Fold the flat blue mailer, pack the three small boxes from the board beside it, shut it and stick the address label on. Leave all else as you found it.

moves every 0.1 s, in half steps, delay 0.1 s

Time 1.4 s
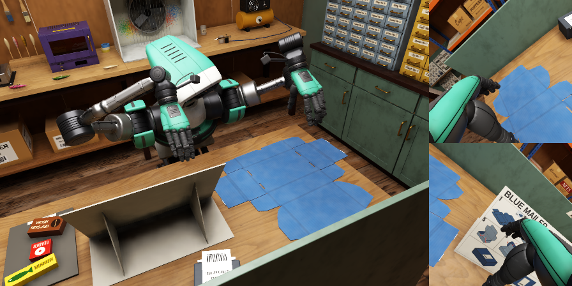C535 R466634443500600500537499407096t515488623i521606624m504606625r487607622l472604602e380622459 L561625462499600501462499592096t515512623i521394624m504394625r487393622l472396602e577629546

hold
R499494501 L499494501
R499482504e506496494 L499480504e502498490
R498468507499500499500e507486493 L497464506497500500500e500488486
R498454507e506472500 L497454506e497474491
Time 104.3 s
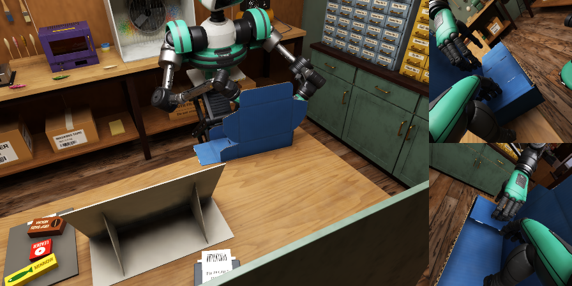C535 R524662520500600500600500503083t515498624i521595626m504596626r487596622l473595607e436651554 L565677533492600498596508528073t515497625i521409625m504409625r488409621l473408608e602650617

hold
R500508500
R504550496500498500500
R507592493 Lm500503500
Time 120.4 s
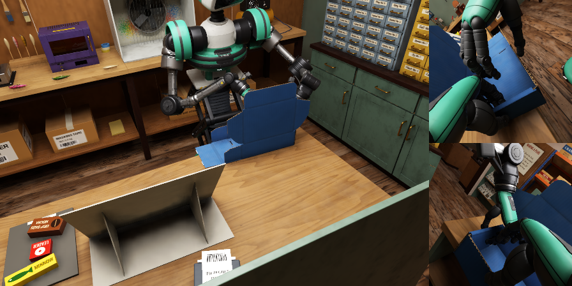C535 R545668539528593476573463443067t516503625i521582626m505587625r487592621l473592608e439672579 L565682532499600500592501539016t513470625i520440625m504439625r488438622l473440609e602652618

R465484467518472522500m499507500
R474498467512468519500t500497500r500503500
R478506466508466517500
R478508466507466516500 Lt502491498l499500500
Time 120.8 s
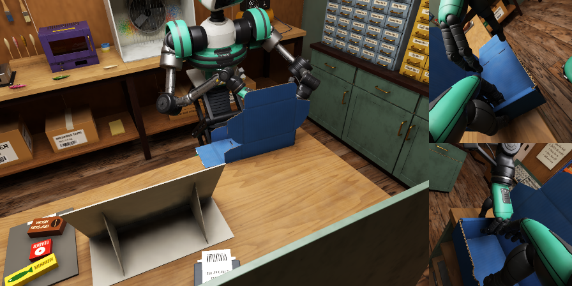C535 R536665532515599493589483458084t515497625i521596626m504596625r487597621l473597606e437662565 L565682532500600499592501539016t513470625i520440625m504439625r488438622l473440609e602652619

R478510468508466514500
R478510468507466513500
R479510467507466513500
R479510467508468514500
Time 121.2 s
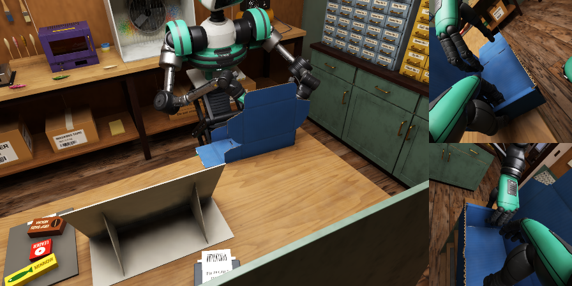C535 R531667526505600500598495481084t515498625i521596626m504596625r487597621l473597606e437657559 L565682532500600499592501539016t513470625i520440625m504439625r488438622l472441609e602652619

R481510469507468516500
R481508471505468514500
R488504481504480510500
R496502493503492503500
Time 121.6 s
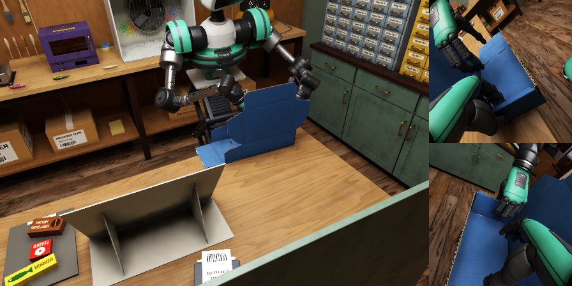C535 R527669520495600504600505501084t515498625i521596626m504596625r487597621l473597606e440652555 L565682532500600498592501539016t513470625i520440625m504439625r488438622l472440609e602652619

hold
hold
R503538497496498496500
R506574494493492493500
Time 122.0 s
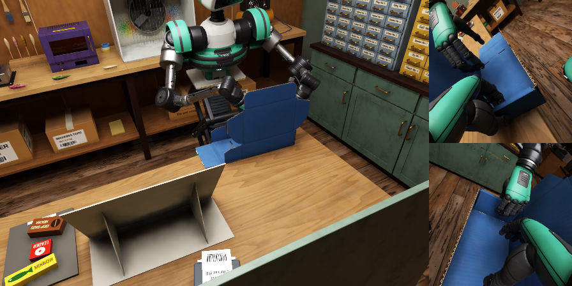C535 R527669519494600505600506505084t515498625i521596626m504596625r487597621l473597606e441652554 L565682532500600498592501539016t513470625i520440625m504439625r488438622l472440609e602652619

R504586493494492491500
R504572493496494493500
R503558497496496496500 Lt501491498m500502500
R501542501
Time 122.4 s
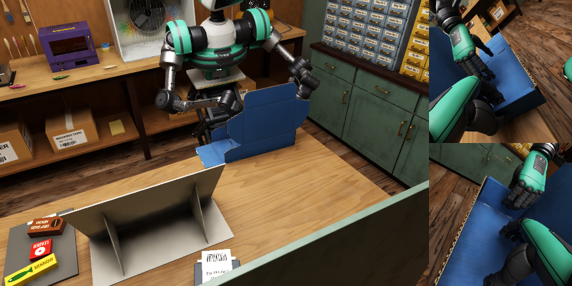C535 R528685518499600500599501510084t515498625i521596626m504596625r487597621l473597606e439657559 L565682532500600499592501539016t513470625i520440625m504439625r488438622l472440609e602652619

R500522500
hold
hold
R499510499
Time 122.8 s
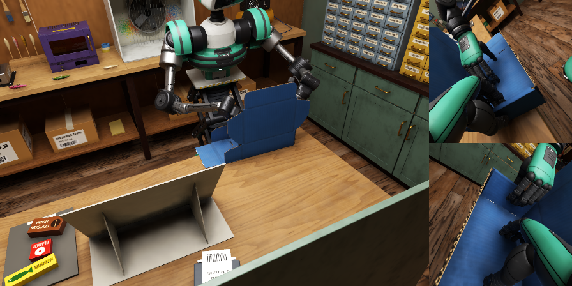C535 R528688518501600499599499511083t515498625i521596626m504596625r487597621l473597606e438658560 L565682532500600498592501539016t512470624i520440625m504438625r488438622l472440609e602652619

R497516500m500500501
R497522500
R497526500
R497526500m500501502
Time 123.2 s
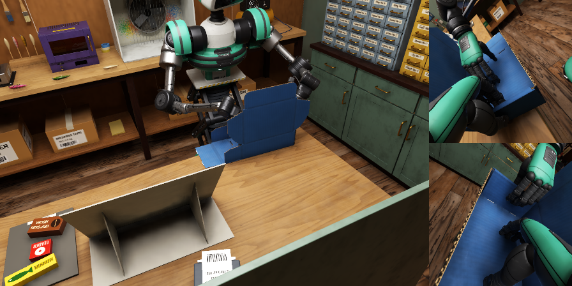C535 R528688518501600499599499511084t515497624i521596626m504595624r487597621l473597606e438658560 L565682532500600498592501539016t512470624i520440625m504438625r488438622l472440609e602652619

hold
Rt500502500
Rm499502502
hold
Rt500503500m499503502 L501502496500500500500
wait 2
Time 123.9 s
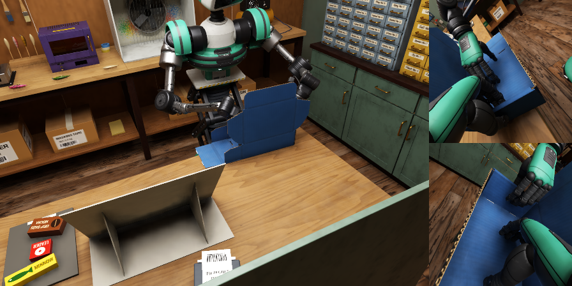C535 R528688518502600498599498511084t515496624i521596626m504595625r487597621l473597606e438658560 L565682532500600498592501539017t512470624i520439625m504438625r488438622l472440609e602652619

Rt500504501m499503502
Rm499504502 L501502496
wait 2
Rt500504501
hold
R497528500m499504502 Lt501496499i500502500m500502499r499500500
R497530500t501505501m499505502 Lt499500500i500501500m500501500r500501500
Lt500501500i500499500m500499500r500499500l500499500
R497532500 Lt500501500i500498500m500498500r501498500l500498500
Lt500502500i500497500m500497500r500497500l500497500
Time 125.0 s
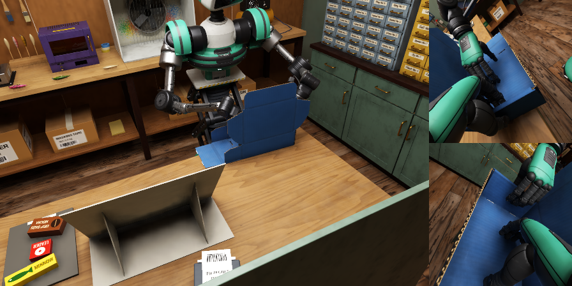C535 R528688518502600498599498511084t515497625i521596626m504595625r487597621l473597606e438658560 L565682532500600498592501539020t512472625i520438626m504437626r487437622l472440609e602652619

Lt500502500i500497500m500497500r500497500l500496500
Rm499505501 L503504497t501507500i500491500m500491500r500492500l500490500
Rm499506501 Lt502507499i500488499m500489499r500491500l500489500
Rt501505500 Li500489498m500490499l500489500
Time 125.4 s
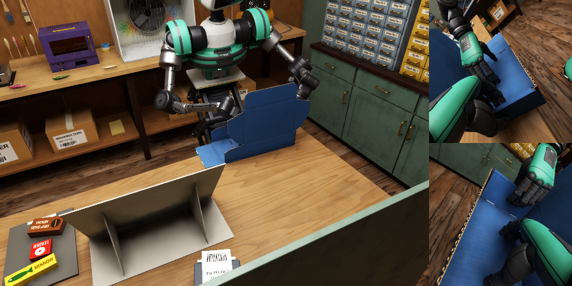C535 R528688518502600498599498511084t515497625i521596626m504595625r487597621l473597606e438658560 L565682532500600498592501539032t512477625i520431626m504430626r488431622l472432609e602652619

Lt502502500i501493499m500494500l500494500
Li501499500m500498500r500499499
Li500503501m500503500
Li500504501m500504500
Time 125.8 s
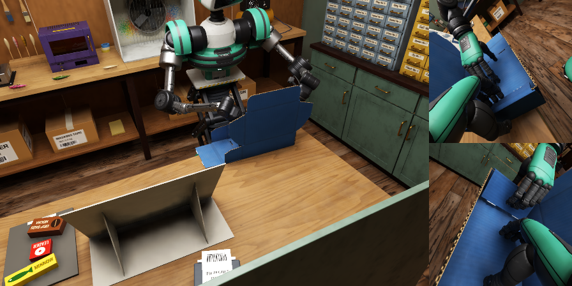C535 R528688518502600498599498511084t515497624i521596626m504596625r487597621l473597606e438658560 L565682532500600498592501539043t515480624i521423625m504422625r488425621l473424609e602652619

Lr500501500
Rt500506501 Li500503500m500504500
hold
hold
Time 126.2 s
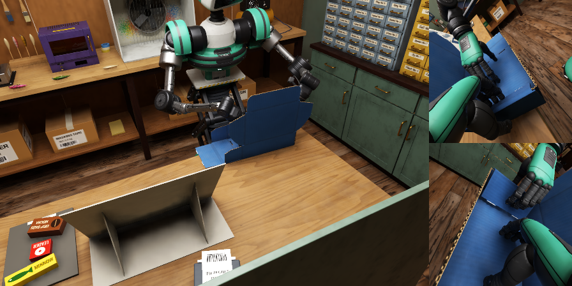C535 R528688518502600498599498511084t515497624i521596626m504596625r487597621l473597606e438658560 L565682532500600498592501539040t515480625i521426626m504425625r488426621l473424609e602652619

Lm500503500
Rm499506502 Li500502500m500503500
L504510496503502500500
Rt500506502 L506522494504506499500
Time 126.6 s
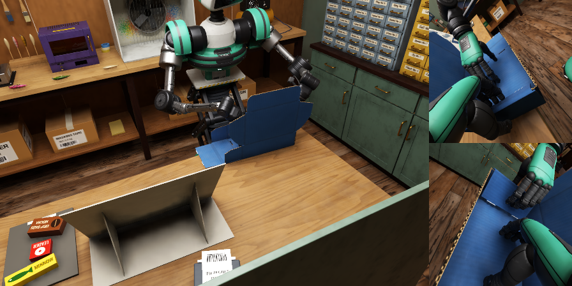C535 R528688518502600498599498511084t515497624i521596626m504596625r487597621l473597606e438658560 L565682532500600498592501539039t515480625i521427626m504426626r488426621l473424609e602652619

L507528493506510500500m500503499
L510528490506512500500
Rt500503501m499504501 L510520490503508500500
Rt500505500i499498500m499500500 Lm500501500
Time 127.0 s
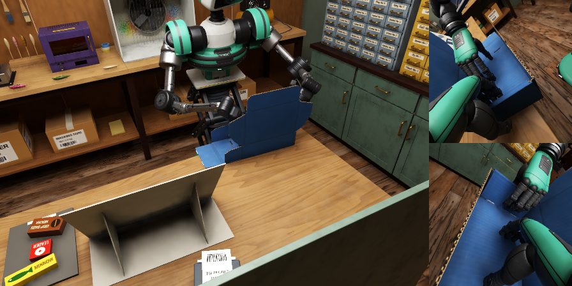C535 R528688518502600498599498511083t515498625i521596626m504596626r487597621l473597606e438658560 L566687532500600501595500532038t515480625i521427626m504428625r488426621l473424609e600652616

Rt500507501m500499500 Li500500499
R497530500i500498500 L501504496t500497500i500501500r500502500l500503500
Rt500508501i500498501m500499501 L501504496t500494500m501500500r500504500l500505500
Li500499500m500499500r500504500l500505500
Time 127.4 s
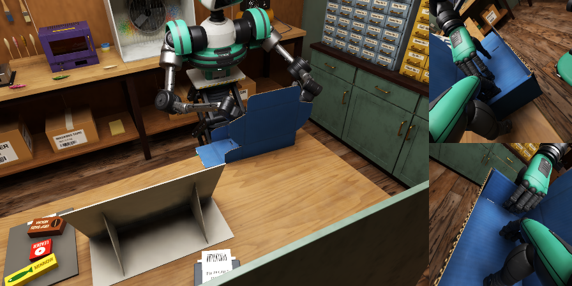C535 R529688518502600498599499511083t515497625i521595626m504595624r487597621l473597606e438658560 L566687531500600501595500532037t515480625i521427625m504428625r488426621l473425609e600652616

R497530500 Lt500495500i500499500m500499500r500504500l500505500
Lt500495500r500499500l500505500
Lt500495500r500499500l500505500
Lt500495500l500505500
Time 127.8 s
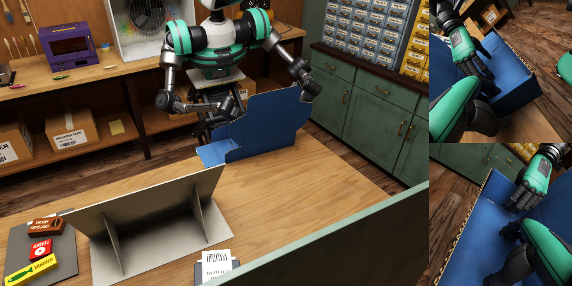C535 R528688518502600499599498511083t515497625i521595626m504595625r487597621l473597606e438658560 L566687531500600501595500532032t515473625i521426625m504427625r487429622l473431609e600652616

Lt500496500l500503500
Lt500495500l500499500
Lt500495500l500499500
Lt501494498i500504500m500502500l500496500
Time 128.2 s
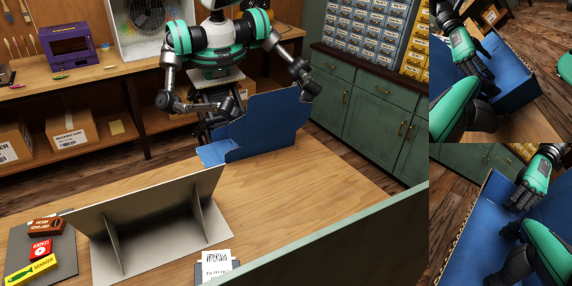C535 R529688518502600499599498511083t515497625i521595626m504595625r487597621l473597606e438658560 L566687531500600501595500532026t515467625i521426626m504426625r487428621l472433609e600652616

Lt502481492i499512497m500506498r500503500l500498500
Lt504469485i499519495m500510497r500505499l500498500
Lt504467483i499519495m500510497
Li500518495r500505499l500502500
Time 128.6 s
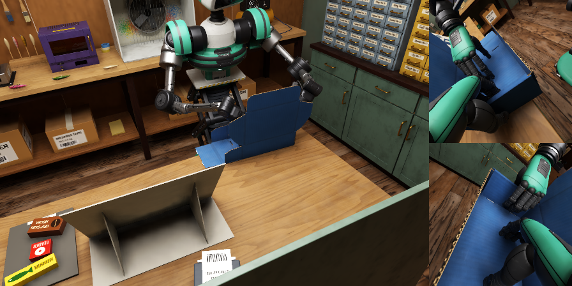C535 R529688518502600499599498511083t515496625i521594626m504595625r487597621l473597606e438658560 L567688532500600501595499532017t515463623i521431625m504430624r487431621l473430609e600652616

Lt504468484
L496500496500502500500r500503500
Lr500503500
Lt504471485r500503500l500499500
